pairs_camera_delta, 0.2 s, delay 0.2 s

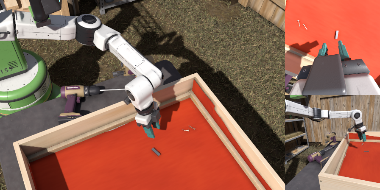R 43 138 1197, 26 70 67, -46 70 -55, 38. Camera 1178, 4 -60 -80

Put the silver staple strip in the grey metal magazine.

position x=+17 y=+61 z=+32 rotation rx=-0.1 ry=+2.4 rz=+1.9
